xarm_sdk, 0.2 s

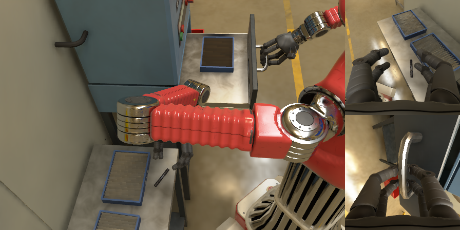R 461 -178 881, 50 50 -71, 50 51 70, 0, tips 18 -6 146, 18 4 144, -18 2 144, -18 -3 144. L 338 404 890, -26 75 -61, 95 29 -5, 59, tips 18 37 147, 18 -38 147, -18 -38 147, -18 37 147. Camera -158 667 1817, 53 -33 -78, -61 -79 -9
right.set_servo_cartesian([461.2, -178.2, 881.1, 135.2, 0.4, 135.2])
right.set_gripper_position(0)
right.move_thumb(18.4, -5.5, 145.6)
right.move_index(18.4, 3.6, 144.2)
right.move_middle(-18.4, 2.4, 143.9)
right.move_ring(-18.4, -2.7, 144.2)
left.set_servo_cartesian([337.7, 403.9, 890.0, -175.4, -52.2, 103.5])
left.set_gripper_position(397)
left.move_thumb(18.4, 37.4, 147.0)
left.move_index(18.4, -37.6, 146.7)
left.move_middle(-18.4, -37.5, 146.8)
left.move_ring(-18.4, 37.4, 146.5)

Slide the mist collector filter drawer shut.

right.set_servo_cartesian([462.7, -176.6, 883.7, 135.2, 0.3, 135.1])
right.move_thumb(18.4, 22.6, 126.4)
right.move_index(18.4, -31.7, 117.1)
right.move_middle(-18.4, -32.1, 117.8)
right.move_ring(-18.4, 31.6, 116.5)
left.set_servo_cartesian([337.4, 403.9, 889.9, -175.5, -52.2, 103.5])
left.set_gripper_position(400)
left.move_thumb(18.4, 37.7, 147.0)
left.move_index(18.4, -37.9, 146.8)
left.move_middle(-18.4, -37.9, 146.9)
left.move_ring(-18.4, 37.8, 146.5)
